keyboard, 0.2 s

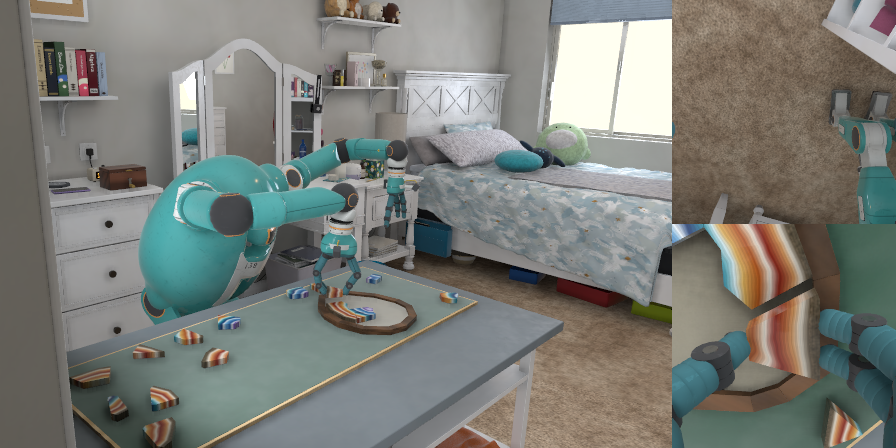R 9 516 1357, -7 100 -2, -100 -7 3, 37, tips 0 -28 145, 12 26 147, -12 27 146. L 211 465 1909, 0 100 0, -42 0 -91, 126, tips 0 75 145, 12 -74 147, -12 -74 147. Base. Camera 575, 1 25 97, 100 -2 0

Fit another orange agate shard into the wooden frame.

R> f1 x15
